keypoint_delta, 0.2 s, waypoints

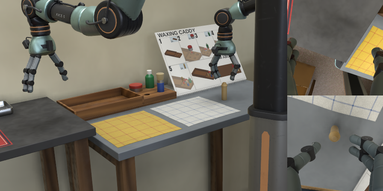R 307 407 1583, 0 100 0, -76 0 65, 50, tips 0 -34 145, 12 33 147, -12 33 146. L -322 304 1223, 0 100 0, 60 0 80, 126, tips 0 75 145, 12 -74 147, -12 -74 147. Base. Camera 510, -2 29 96, 100 5 0

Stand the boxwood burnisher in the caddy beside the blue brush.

R499512500495500504507500495t500504500i500496500m500495500 L500500500 B500500500
